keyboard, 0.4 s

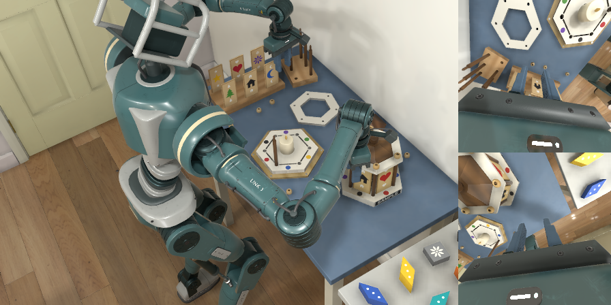R 183 1170 946, 0 100 0, 14 0 -99, 36. L 30 1203 1432, -1 100 0, -78 -1 -63, 29. Base. Camera 1413, -9 74 66, 99 12 0

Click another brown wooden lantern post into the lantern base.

L> d16 f11 w94
